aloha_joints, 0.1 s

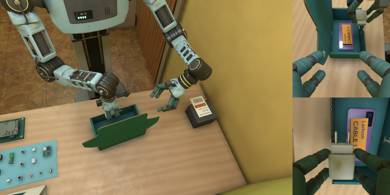R joints 19 1 -37 100 13 -115 40, 407 -44 124, 0 -1 -100, 100 2 0, 36, tips 19 -25 130, 19 27 131, -19 26 131, -19 -26 131. L joints 26 28 -14 95 73 -98 26, 484 153 217, -1 -64 -76, -100 1 0, 56, tips 19 36 131, 19 -36 131, -19 -36 131, -19 36 131. Torso joints 757. Base. Camera 791 -126 915, -43 29 -86, 40 91 11
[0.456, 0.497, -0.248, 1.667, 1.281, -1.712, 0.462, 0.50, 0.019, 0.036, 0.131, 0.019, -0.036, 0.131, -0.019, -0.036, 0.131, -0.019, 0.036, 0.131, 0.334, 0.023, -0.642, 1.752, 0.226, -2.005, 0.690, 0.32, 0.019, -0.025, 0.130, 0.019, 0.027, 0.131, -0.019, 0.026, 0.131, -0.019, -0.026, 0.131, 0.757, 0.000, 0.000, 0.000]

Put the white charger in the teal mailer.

[0.455, 0.497, -0.247, 1.668, 1.282, -1.712, 0.462, 0.50, 0.019, 0.037, 0.131, 0.019, -0.036, 0.131, -0.019, -0.037, 0.131, -0.019, 0.037, 0.131, 0.408, -0.048, -0.641, 1.606, 0.216, -1.955, 0.708, 0.19, 0.019, -0.011, 0.126, 0.019, 0.004, 0.123, -0.019, 0.003, 0.123, -0.019, -0.004, 0.123, 0.757, 0.000, 0.000, 0.000]
